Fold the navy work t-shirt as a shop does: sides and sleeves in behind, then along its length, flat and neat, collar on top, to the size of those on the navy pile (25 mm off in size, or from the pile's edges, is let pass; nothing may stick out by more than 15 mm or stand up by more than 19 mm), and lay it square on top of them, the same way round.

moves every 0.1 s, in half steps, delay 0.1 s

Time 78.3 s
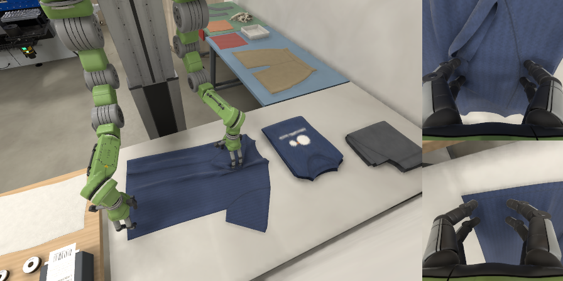C552 R417691308500600500481500598050t518467647i518532646m482533647r482467647e398629383 L521700386501600497463503593113t518564647i518435646m482437647r482564647e482637455

L495504515t500504499
L495504515t500505499i500497500m500495499r500505500
L495504515r500504499
L495504515t500505499i500498500m500494499r500506499
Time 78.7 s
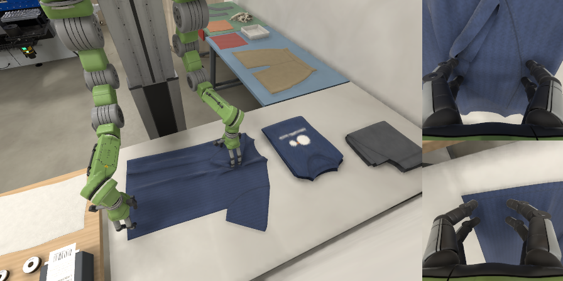C552 R417691308500600500481500598050t518467647i518532646m482533647r482467647e398629383 L520700388501600497463503593121t518568646i518431646m482434647r482567647e481637457

L495504515
L495504515t500504499m500494499r500507498
L495504515i500501500
L495504515t500503500i500499501m500496500r500506499
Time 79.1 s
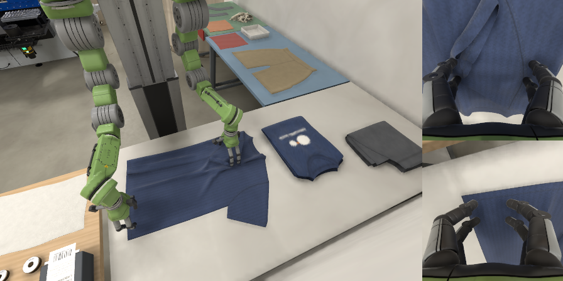C552 R417691308500600500481500598050t518467647i518532646m482533647r482467647e398629383 L519700390501600497463503593126t518572645i518430646m482428646r482571646e480637459

L495504515t500501500i500499500
L495504515t500501501i500498501m500497500r500505500
L495504515t501500501i500498500
L495504515i500496500m500497500r500504499
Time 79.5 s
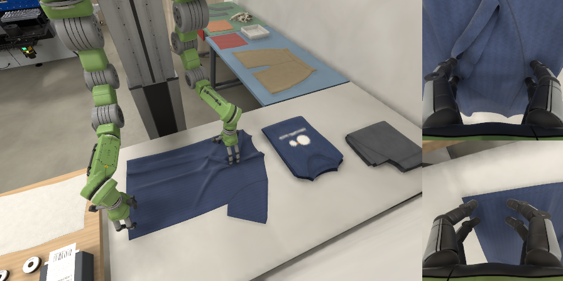C552 R417691308500600500481500598050t518467647i518532646m482533647r482467647e398629383 L519700392501600497463503593126t518574646i518429647m482425646r482574646e479637461

L495506515t500499501i500498500m500499500
L496506512t500498501r500502499
L497504510m500502500
Lr500501500
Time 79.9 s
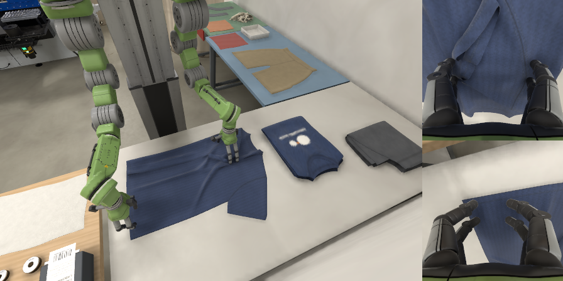C552 R417691308500600500481500598050t518467647i518532646m482533647r482467647e398629383 L518700394501600498463503593126t519574647i518425647m482423646r482577646e478636462

Lt499499501m500502501r500499500
Lm500502501
hold
Lm500503501r500498500
Lr500498501
L501498502500500500500t500499500i500503501m500504501r500495502
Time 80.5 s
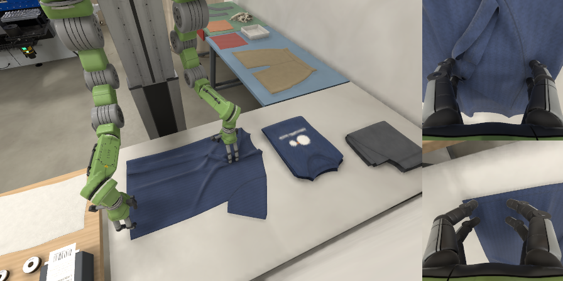C552 R417691308500600500481500598050t518467647i518532646m482533647r482467647e398629383 L518700395501600498463502593126t518573647i518426647m482425646r482576646e478636463

L501490502t500500499i500501500m500502500r500497501
L501480502497502499500i500501500r500497501
L501470497t500496501i500508502m500508502r500492502
L502464495t500490503i500516504m500516504r500484504
